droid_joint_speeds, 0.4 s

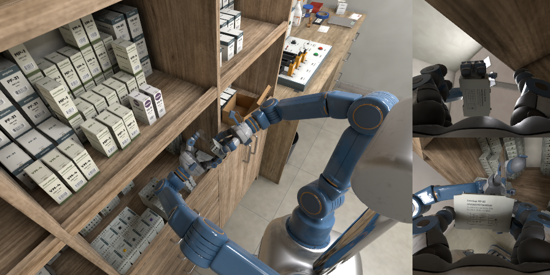R joints 37 -14 8 130 67 58 8, 391 -219 284, 66 66 -36, 41 -72 -56, 82, tips 0 -50 116, 15 54 118, -16 54 117. L joints -15 67 10 69 79 91 99, 454 -225 241, -46 -82 34, 72 -12 68, 102, tips 0 63 116, 15 -62 117, -15 -62 117. Torso joints 155. Camera 231 316 948, 25 -62 -74, -94 -33 -5

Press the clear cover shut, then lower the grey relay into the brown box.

[0.00, 0.00, 0.00, 0.00, 0.00, 0.00, 0.00, 0.42, 0.000, 0.000, 0.000, 0.000, 0.000, 0.000, 0.000, 0.000, 0.000, -0.01, -0.06, 0.02, 0.14, 0.05, -0.07, -0.05, 0.22, 0.000, -0.022, 0.002, 0.000, 0.021, 0.000, 0.000, 0.021, 0.000, 0.000]
